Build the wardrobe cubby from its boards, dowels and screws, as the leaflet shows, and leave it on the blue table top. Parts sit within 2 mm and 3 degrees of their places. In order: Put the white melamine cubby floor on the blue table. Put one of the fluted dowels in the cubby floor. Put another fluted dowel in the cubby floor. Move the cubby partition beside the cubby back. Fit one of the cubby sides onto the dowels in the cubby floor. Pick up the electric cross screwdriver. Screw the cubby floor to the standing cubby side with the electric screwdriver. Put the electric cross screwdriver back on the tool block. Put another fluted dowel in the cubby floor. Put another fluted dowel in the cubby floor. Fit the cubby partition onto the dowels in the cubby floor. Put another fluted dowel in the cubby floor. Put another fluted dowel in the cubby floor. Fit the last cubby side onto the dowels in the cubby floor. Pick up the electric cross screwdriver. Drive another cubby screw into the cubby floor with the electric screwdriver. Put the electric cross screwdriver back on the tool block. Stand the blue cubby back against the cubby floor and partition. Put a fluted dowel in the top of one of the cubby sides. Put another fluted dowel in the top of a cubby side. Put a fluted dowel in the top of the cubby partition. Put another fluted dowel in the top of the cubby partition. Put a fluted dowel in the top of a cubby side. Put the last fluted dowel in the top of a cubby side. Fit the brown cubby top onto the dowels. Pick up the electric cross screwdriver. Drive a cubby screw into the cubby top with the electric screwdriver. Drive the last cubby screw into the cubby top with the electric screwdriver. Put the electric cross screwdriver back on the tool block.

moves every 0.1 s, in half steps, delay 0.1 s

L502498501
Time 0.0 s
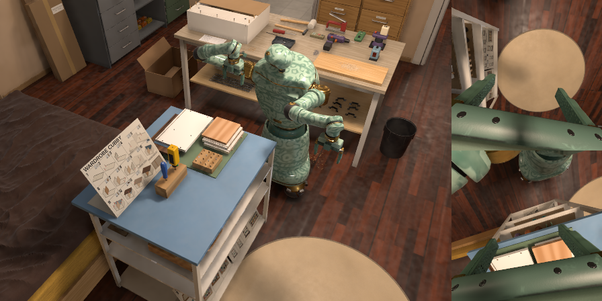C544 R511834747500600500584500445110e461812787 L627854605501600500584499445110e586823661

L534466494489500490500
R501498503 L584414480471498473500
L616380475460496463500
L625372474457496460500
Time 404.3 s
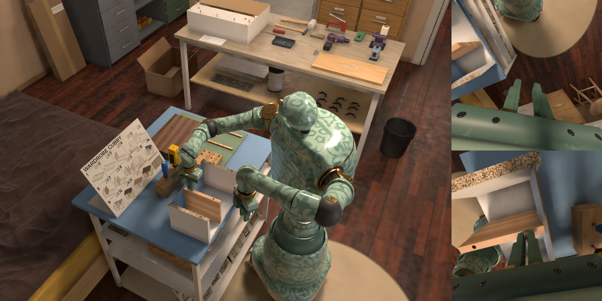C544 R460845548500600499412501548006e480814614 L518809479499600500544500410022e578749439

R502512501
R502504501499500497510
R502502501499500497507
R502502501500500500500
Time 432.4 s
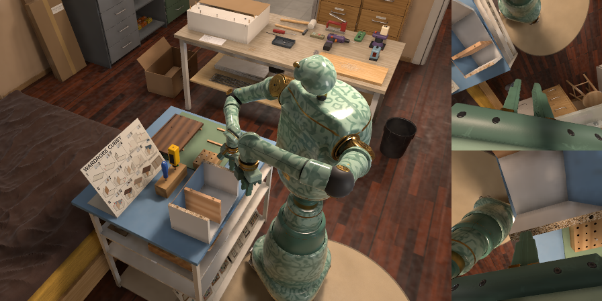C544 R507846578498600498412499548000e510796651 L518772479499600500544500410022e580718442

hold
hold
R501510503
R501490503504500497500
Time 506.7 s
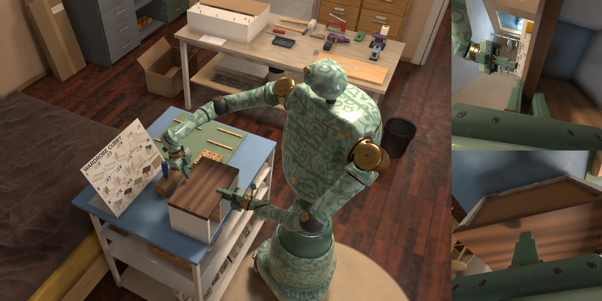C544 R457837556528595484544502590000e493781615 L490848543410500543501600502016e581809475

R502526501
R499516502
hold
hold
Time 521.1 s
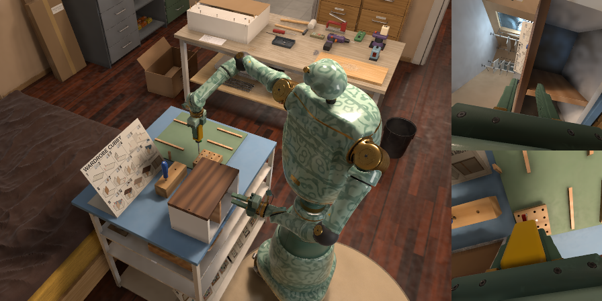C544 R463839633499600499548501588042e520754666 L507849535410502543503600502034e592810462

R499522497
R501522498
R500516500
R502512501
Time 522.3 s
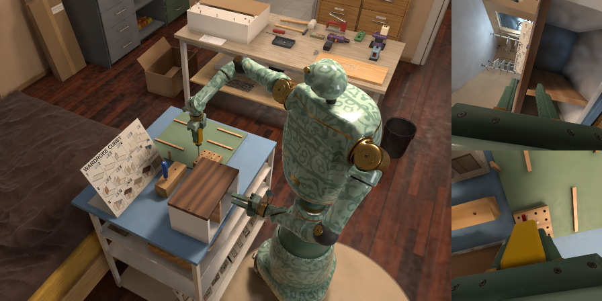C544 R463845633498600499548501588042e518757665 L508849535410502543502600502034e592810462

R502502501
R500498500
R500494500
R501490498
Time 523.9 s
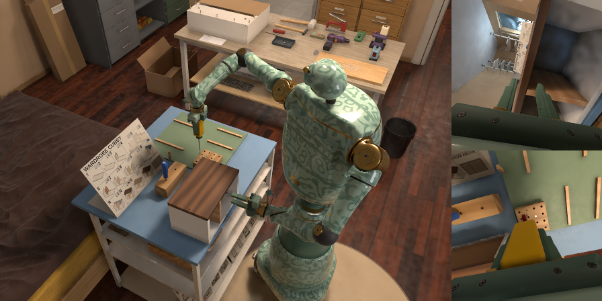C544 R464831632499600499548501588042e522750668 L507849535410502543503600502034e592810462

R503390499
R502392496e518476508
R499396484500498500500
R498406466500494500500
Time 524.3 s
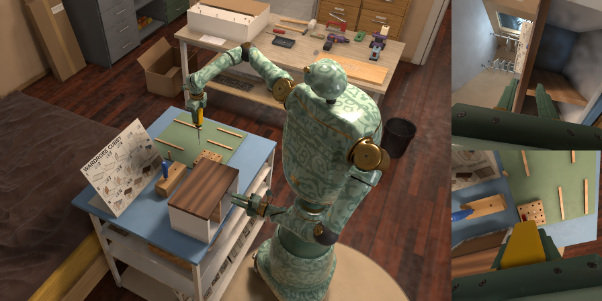C544 R465809631498600499549501587042e526743670 L508849535410501543502600502034e592810462

R499432436500488500500
R499460409500484500500
R500484396500484500500
R499498394499482502500
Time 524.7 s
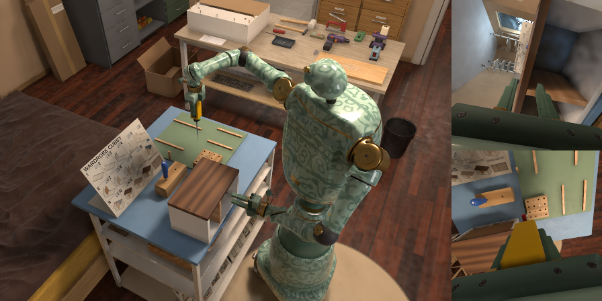C544 R464793618498600500541501591042e519751666 L508849535410502543502600502034e592810462

R498500391499480502500
R501500390499480502500e440524425
R503500391499482502500e447496429
R502500393499482502500e453490430
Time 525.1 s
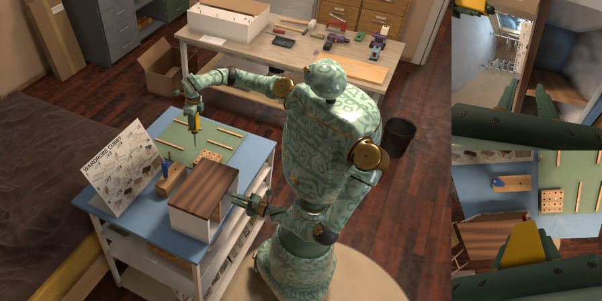C544 R463793595498600500528501596042e504765650 L507850535410502543503600502034e592811462

R501500394497482501500e456486424
R501500394498482499500e460488420
R501500394499480502500e464490412
R501502394499480502500
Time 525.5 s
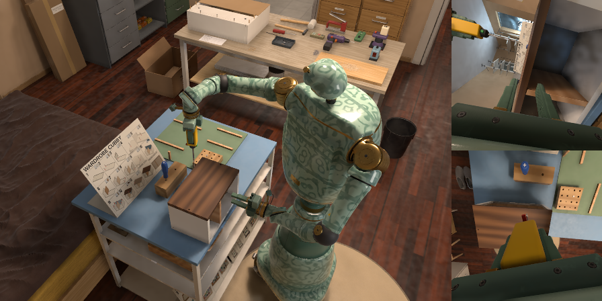C544 R463792571498600499514501599042e494763633 L507849535410502543503600502034e592810462

R501502394499482502500e477488408
R501500394499482502500e483488404
R501500394497482501500e490492403
R502502393497482501500
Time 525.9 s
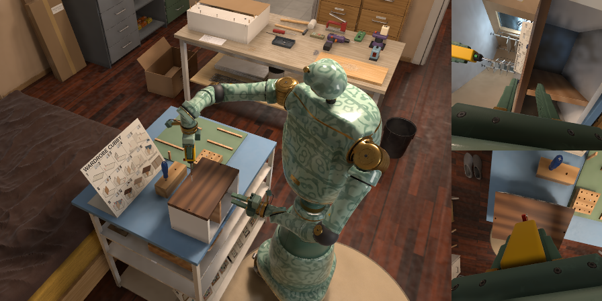C544 R463792547497600499499501600042e488763611 L507849535410501543502600502034e592810462

R500502392499480502500
R501504399499482502500
R501516423499486502500
R501528452497492501500
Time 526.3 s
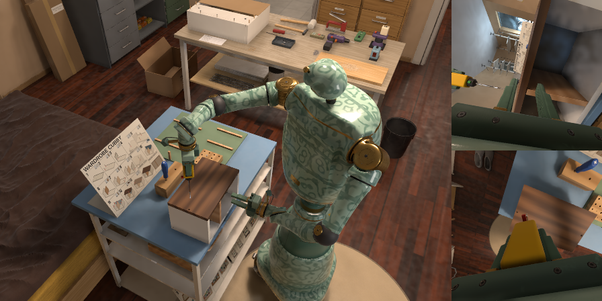C544 R462792524498600499485501599042e489762588 L507850535410502543503600502034e592810462

R500522480497496501500
R499508497
hold
hold
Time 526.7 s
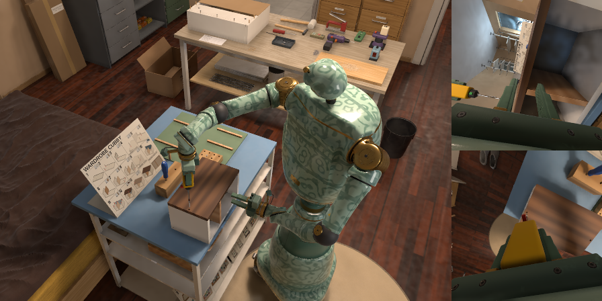C544 R462796517497600498481501598042e491765581 L507849535410502543503600502034e592810462

R501504498502500496500
R502506496503498495500
hold
hold
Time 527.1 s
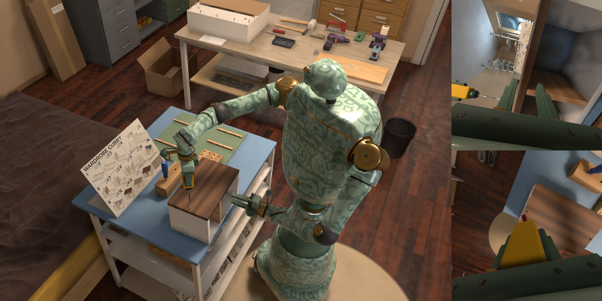C544 R462797516499600499480501598042e491764580 L507849535410502543503600502034e592810462

hold
R497504501
R493508501
R493508501
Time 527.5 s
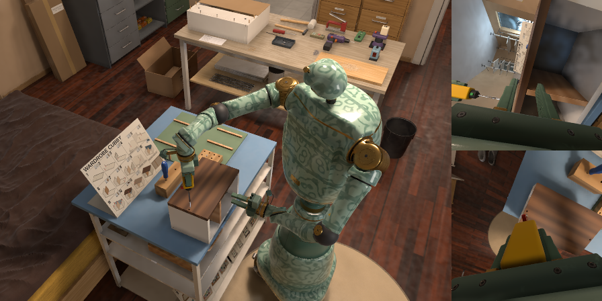C544 R462797516499600499480501598042e491765580 L507849535410502543503600502034e592810462

R495506502
R497506501
R500508500
R500512500
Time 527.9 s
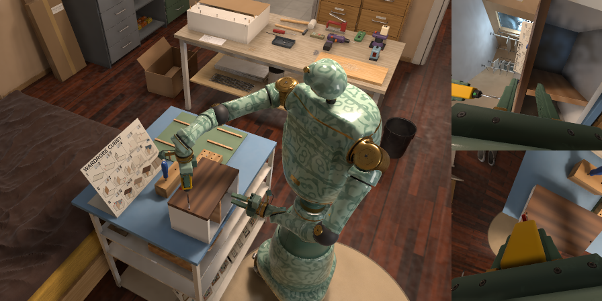C544 R460799517499600499480501598042e492766579 L507849535410502543503600502034e592810462

R500514500
hold
R502502501
hold
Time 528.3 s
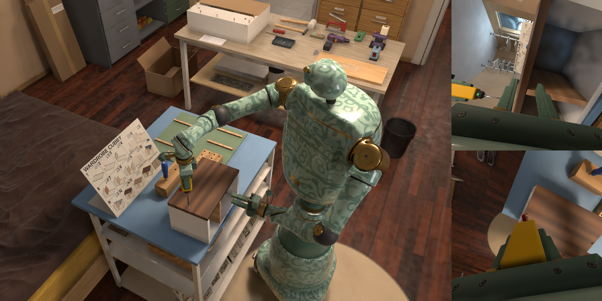C544 R460801517499600499480501598042e492767579 L507850535410502543503600502034e592810462

hold
R502506501
R502510501
R500512500
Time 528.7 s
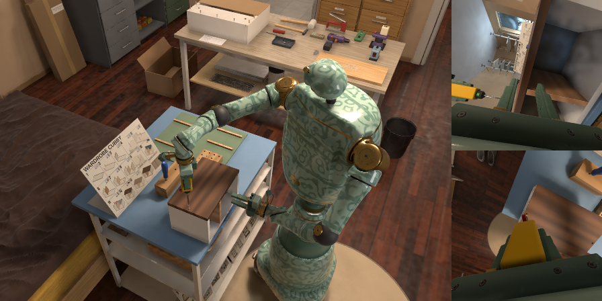C544 R460802517499600499480501598042e492768580 L507849535410502543503600502034e592810462

R500514500
R502516501
R502514501
hold
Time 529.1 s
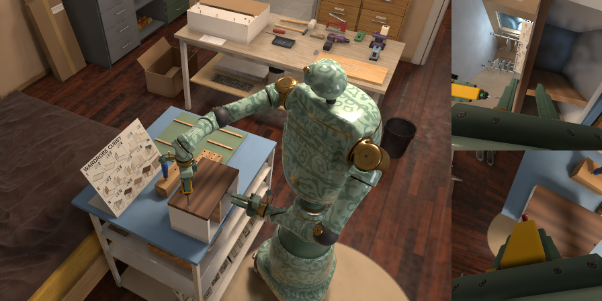C544 R460805517499600499480501598042e492770580 L507849535410502543503600502034e592810462

R500508500
R500508500
hold
hold
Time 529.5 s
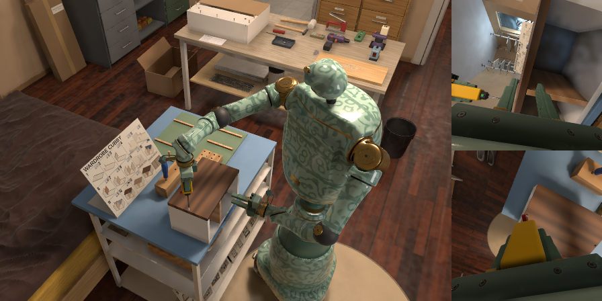C544 R460805516499600499480501598042e492770580 L508849535410502543503600502034e592810462

R500512500
R500518500
R501524503
R501528503
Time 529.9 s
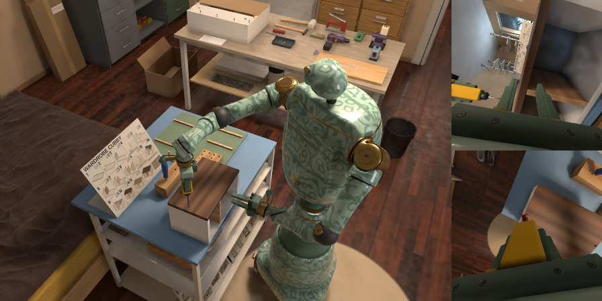C544 R460805516499600499480501598042e493770579 L508849535410501543502600502034e592810462

R499532502
R499534502
R499536502
hold
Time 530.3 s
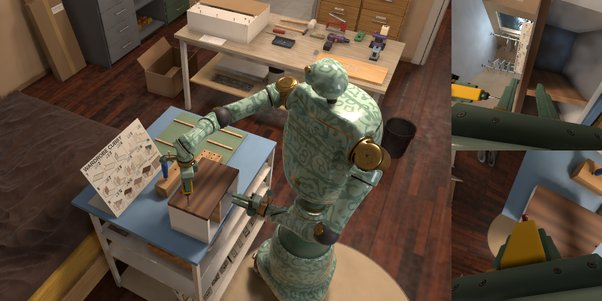C544 R461805516498600499480501598042e493770580 L508849535410501543502600502034e592810462

R499536502
R499536502
R499536502
R499536502
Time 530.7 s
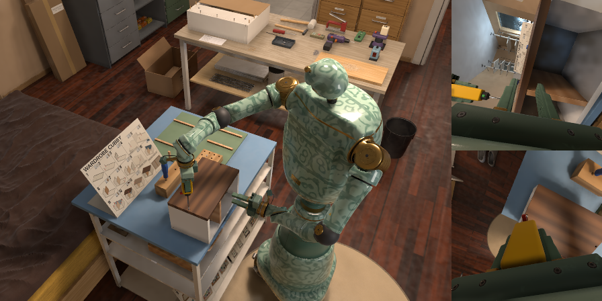C544 R461806516498600499479501598042e493770579 L508849535410501543502600502034e592810462

R499536502
hold
R499536502
R499536502
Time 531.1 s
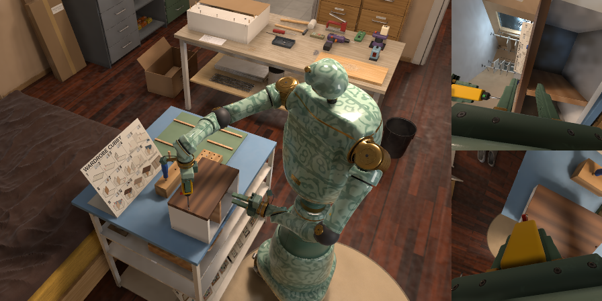C544 R461806516498600499479501598042e493771580 L508849535410501543502600502034e592810462

R499536502
hold
R499536502502502496500
R499536502
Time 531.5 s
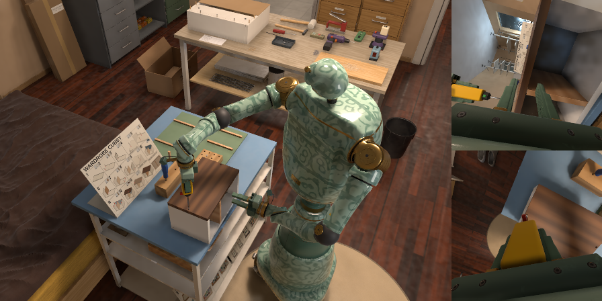C544 R461806516498600499479501598042e493771580 L508849535410501543502600502034e592810462

R499536502
R499538502
hold
hold
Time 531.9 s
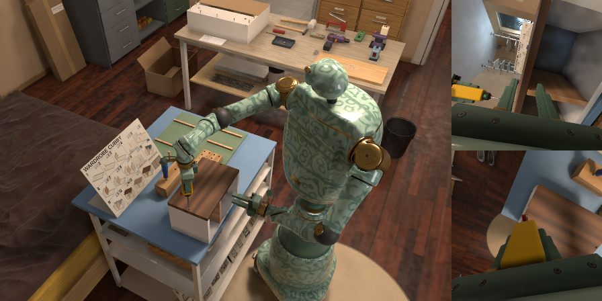C544 R460807516498600499479501598042e493771579 L508849535410501543502600502034e592810462

hold
R499538502
hold
hold
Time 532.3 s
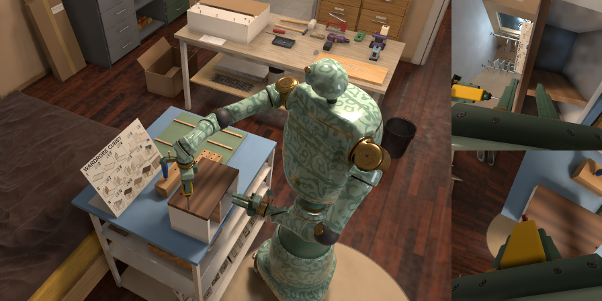C544 R460807516498600499479500598042e493771579 L508849535410501543502600502034e592810462

hold
R499538502
hold
hold
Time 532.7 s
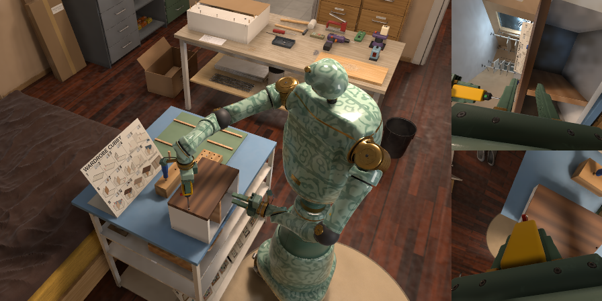C544 R460808516498600499479500598042e493771579 L508849535410501543502600502034e592810462

hold
R499536502
R499538502
hold
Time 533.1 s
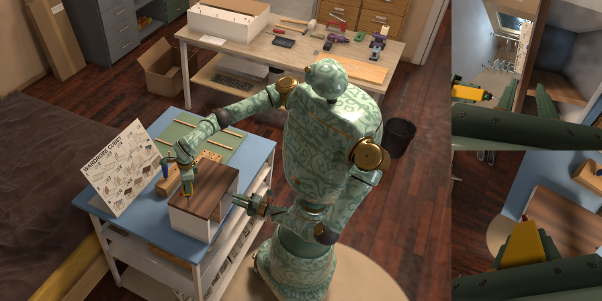C544 R460808516498600499479500598042e493772579 L508849535410501543502600502034e592810462

hold
hold
R499538502
hold
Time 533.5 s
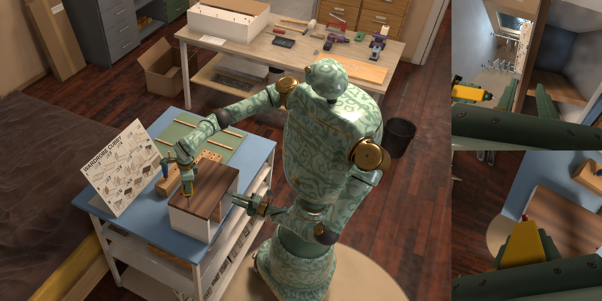C544 R460808516498600499479500598042e493772579 L508849535410501543502600502034e592810462

hold
hold
R499536502
R499536502
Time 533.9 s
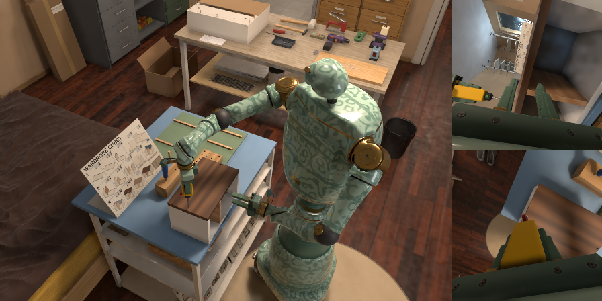C544 R460809516498600499478500598042e493772579 L508849535410501543502600502034e592810462

R499536502
R499538502
hold
hold
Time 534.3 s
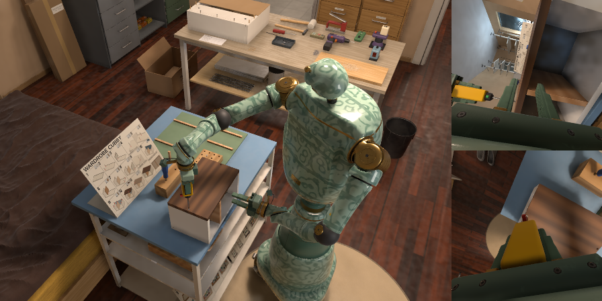C544 R460809516498600499478500598042e493772579 L508849535410501543502600502034e592810462

hold
hold
R499536502
R499538502
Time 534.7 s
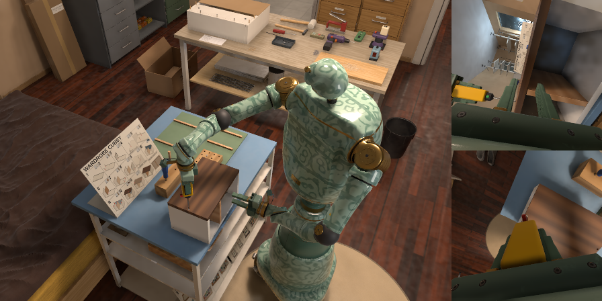C544 R460809516498600499478500598042e493772579 L508849535410501543502600502034e592810462

hold
hold
hold
hold
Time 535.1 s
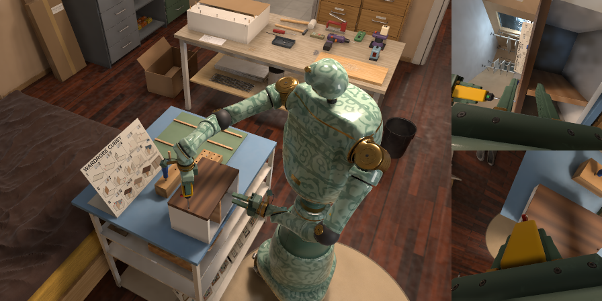C544 R460810516498600499478500598042e493772579 L508849535410501543502600502034e592810462

hold
R499536502
hold
R499536502
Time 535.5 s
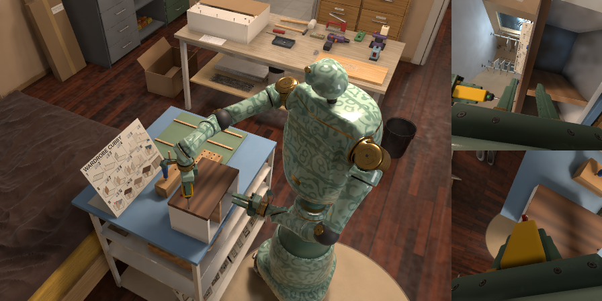C544 R460810516498600499478500598042e493773579 L508849535410501543502600502034e592810462

R499538502
hold
hold
hold
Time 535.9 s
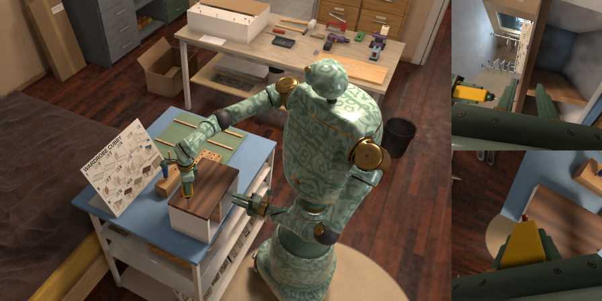C544 R460810516498600499478500597042e494773579 L508849535410501543502600502034e592810462

hold
hold
R498538504
hold
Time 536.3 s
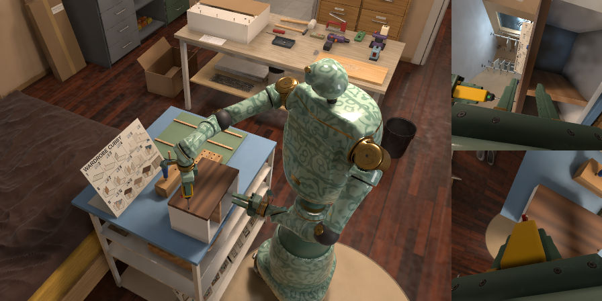C544 R460810516498600499478500597042e494773579 L508849535410501543502600502034e592810462

hold
R499538502
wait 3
R498540504
hold
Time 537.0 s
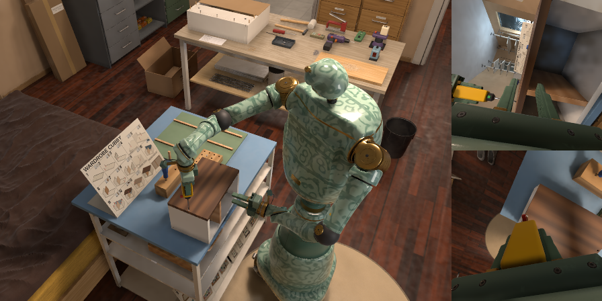C544 R460810516498600499477500597042e494773579 L508849535410501543502600502034e592810462

hold
R498524504
R498508504
R498486504
R499464511
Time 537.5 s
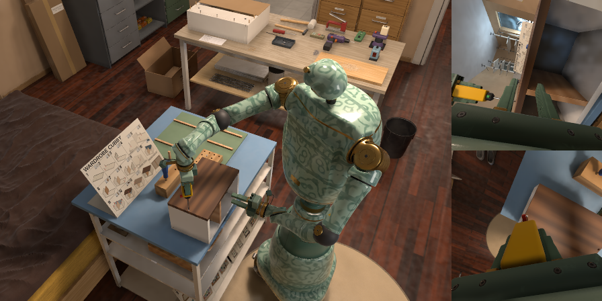C544 R460810516499600499479501598042e493773580 L507850535410502543503600502034e592810462

R491458553
R480470599
R470482625
R468488629501502498500
